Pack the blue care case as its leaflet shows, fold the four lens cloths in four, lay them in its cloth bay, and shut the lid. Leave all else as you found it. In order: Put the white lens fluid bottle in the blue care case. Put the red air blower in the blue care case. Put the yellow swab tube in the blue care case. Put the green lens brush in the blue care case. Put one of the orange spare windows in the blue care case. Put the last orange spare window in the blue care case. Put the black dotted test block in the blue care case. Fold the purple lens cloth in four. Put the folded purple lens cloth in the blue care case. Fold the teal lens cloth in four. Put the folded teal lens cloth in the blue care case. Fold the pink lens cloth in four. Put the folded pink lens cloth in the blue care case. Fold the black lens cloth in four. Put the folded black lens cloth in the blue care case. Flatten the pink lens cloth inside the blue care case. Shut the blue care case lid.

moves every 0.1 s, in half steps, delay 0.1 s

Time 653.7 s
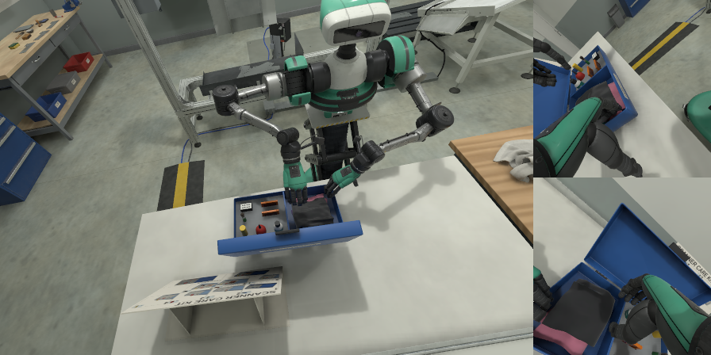C552 R506687374500600500512500401056t515512624i521583625m504582625r487583622l472584609e441637457 L549715395510600499599490510096t515512623i521394624m504394625r487394622l472397603e640675436

R487438482l500502500 L503476500
R487434482500502500500l500502500 L504476502
R486434481500502500500e508474493 L504476502501500502500
R486436478500504500500 L507478502
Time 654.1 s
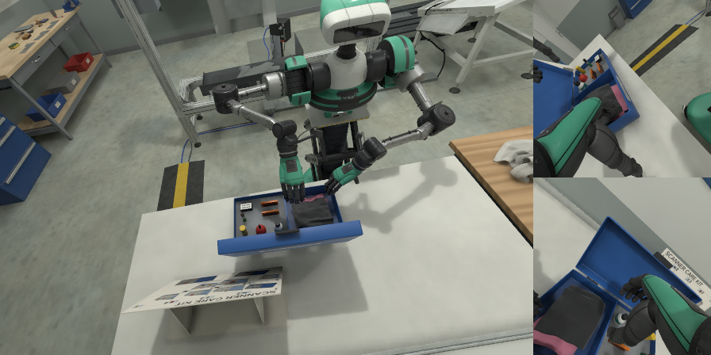C552 R503674370500600500511500401062t515508624i521585625m504585625r487586622l472587609e442634456 L549711396509600500599491510096t515512623i521394624m504394625r487394622l472397603e640674436

R486440472 L511482501501498502500
R488446465 L515484503501498502500
R488452455500502500500 L518486503501498502500
R488460449503502500500 L520488504500498503500
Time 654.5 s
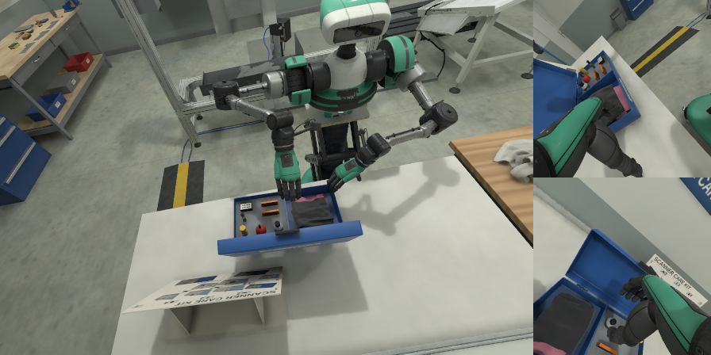C552 R501663364500600501509501400062t515508624i521585625m504585625r487586622l472588609e445628452 L551707396508600501599492511096t515512623i521394624m504394625r487394622l472397603e643673436

R487462445 L522492505500496503500
R487464442 L522492505
R487462442500500500500 L524492503500498503500
R489464444 L525492505500498503500
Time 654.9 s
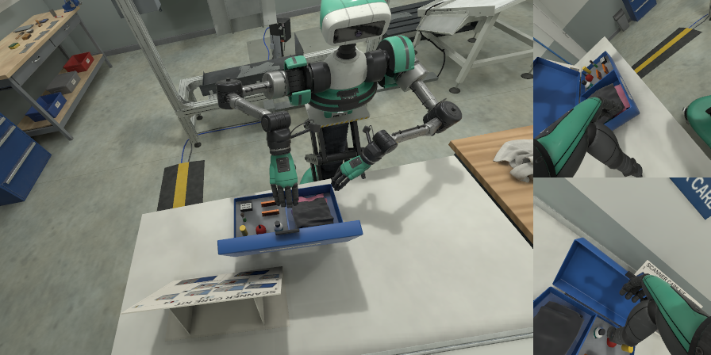C552 R498655352500600502509502400062t515508624i521585625m504585625r487586622l472588609e451624445 L556705397506600501599494513096t515512623i521394624m504394625r487394622l472397603e647673439

R489468444501502502500 L525494505500496503500
R489474441501502502500 L525496505
R490488440503500500500 L525496505500496503500
R492502438503500500500 L525498505500496503500
